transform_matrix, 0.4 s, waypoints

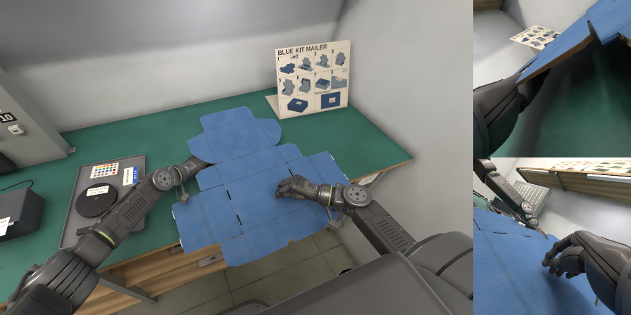R 387 -259 829, 36 55 -75, 61 47 64, 0, tips 13 49 102, 21 41 102, 3 38 103, -10 42 102, -23 43 92. L 585 -75 772, 24 -33 -91, -43 81 -40, 25, tips 47 -87 62, 22 -120 81, 3 -128 86, -15 -122 82, -33 -104 71. Base. Head -20 50. Camera 125 -28 1399, 60 -22 -77, -34 -94 0
right matrix: -0.704 0.611 0.362 0.387 0.691 0.471 0.548 -0.259 0.164 0.636 -0.754 0.829; gripper: 0.000; thumb: 0.013 0.049 0.102; index: 0.021 0.041 0.102; middle: 0.003 0.038 0.103; ring: -0.010 0.042 0.102; little: -0.023 0.043 0.092
left matrix: -0.872 -0.430 0.236 0.585 -0.488 0.809 -0.329 -0.075 -0.050 -0.402 -0.914 0.772; gripper: 0.025; thumb: 0.047 -0.087 0.062; index: 0.022 -0.120 0.081; middle: 0.003 -0.128 0.086; ring: -0.015 -0.122 0.082; little: -0.033 -0.104 0.071
base: 0.000 0.000 0.000
head: -0.348 0.873

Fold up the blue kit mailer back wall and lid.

right matrix: -0.735 0.553 0.394 0.397 0.658 0.437 0.614 -0.258 0.167 0.710 -0.684 0.810; thumb: 0.009 0.037 0.105; index: 0.021 0.042 0.103; middle: 0.003 0.042 0.105
left matrix: -0.880 -0.416 0.229 0.596 -0.474 0.805 -0.357 -0.079 -0.036 -0.422 -0.906 0.777; gripper: 0.024; thumb: 0.046 -0.088 0.062; index: 0.022 -0.121 0.081; middle: 0.003 -0.129 0.086; ring: -0.015 -0.121 0.082; little: -0.034 -0.103 0.072
